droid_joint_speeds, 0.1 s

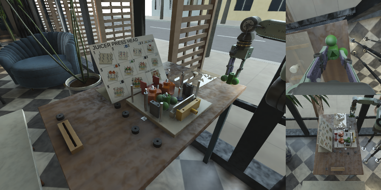R joints 111 99 -80 109 -78 96 -79, 488 -385 91, 0 0 -100, -98 21 0, 34. Torso joints 612. Base. Camera 273 478 422, 64 -55 -54, -66 -75 -1

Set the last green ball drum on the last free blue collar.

[-0.08, 0.19, 0.21, 0.16, 0.28, 0.09, 0.48, 0.80, 0.000, 0.000, 0.000, 0.00]
